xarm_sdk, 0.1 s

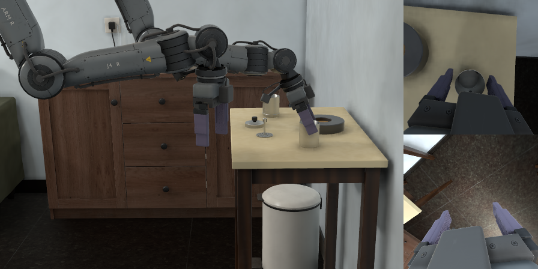R 463 -11 148, 0 0 -100, 0 -100 0, 94. L 571 450 60, 41 11 -90, 26 -96 0, 76. Base. Camera 990 -1179 517, -41 87 -28, 91 42 -2
right.set_servo_cartesian([462.9, -10.6, 147.6, -180.0, 0.0, 0.0])
right.set_gripper_position(850)
left.set_servo_cartesian([571.3, 450.1, 60.2, 179.7, -25.3, 15.4])
left.set_gripper_position(687)
base.move(0.0, 0.0, 0.0)

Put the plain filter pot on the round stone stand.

right.set_servo_cartesian([463.1, -10.6, 147.5, -180.0, 0.0, 0.0])
left.set_servo_cartesian([571.3, 450.1, 52.2, 179.8, -25.3, 15.4])
base.move(-0.1, 0.0, 0.0)
